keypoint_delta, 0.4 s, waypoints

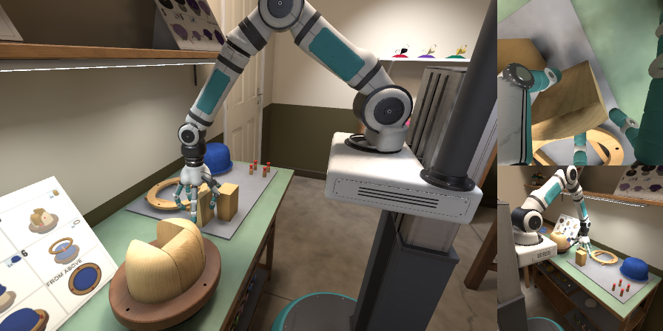R -166 468 732, 0 100 0, -97 0 23, 83, tips 0 -49 147, 113 -37 129, 29 40 147, -29 40 147, -113 -36 129. Base. Camera 1349, 1 40 92, 100 -2 0

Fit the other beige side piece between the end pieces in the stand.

R501501500495500501503500499t500502500i500500500m499498500r501498500l500500500 B500500500
